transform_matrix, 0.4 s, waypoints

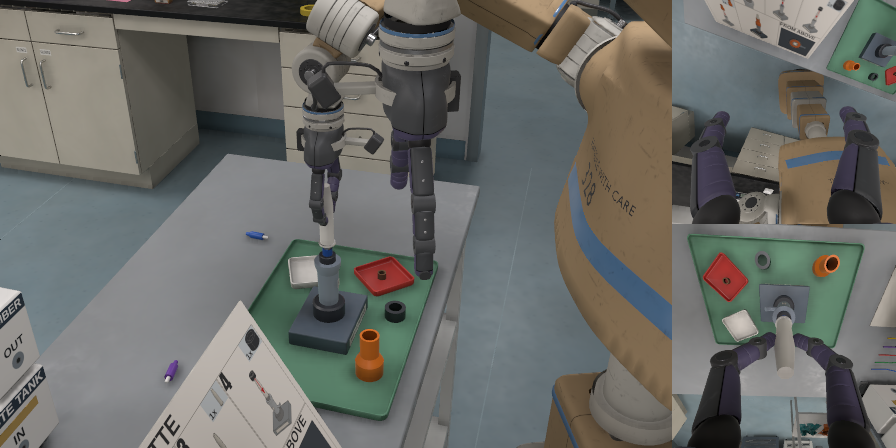R 426 -252 230, 0 1 -100, 36 93 0, 16, tips 0 -16 145, 0 17 146. L 369 177 481, 0 0 -100, 0 -100 0, 126, tips 0 75 146, 0 -74 147. Base. Camera 471 767 848, -5 -85 -53, -100 7 -2
right matrix: -0.933 0.359 -0.002 0.426 0.359 0.933 0.005 -0.252 0.004 0.004 -1.000 0.230; gripper: 0.016; thumb: 0.000 -0.016 0.145; index: 0.000 0.017 0.146
left matrix: 1.000 0.000 -0.003 0.369 0.000 -1.000 0.001 0.177 -0.003 -0.001 -1.000 0.481; gripper: 0.126; thumb: 0.000 0.075 0.146; index: 0.000 -0.074 0.147
base: 0.000 0.000 0.000

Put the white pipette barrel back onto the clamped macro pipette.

right matrix: -0.933 0.361 -0.002 0.426 0.361 0.933 0.001 -0.252 0.002 0.001 -1.000 0.220; gripper: 0.002; thumb: 0.000 -0.004 0.140; index: 0.000 -0.002 0.138
left matrix: 1.000 0.000 -0.002 0.369 0.000 -1.000 0.000 0.177 -0.002 0.000 -1.000 0.481
base: 0.000 0.001 0.000
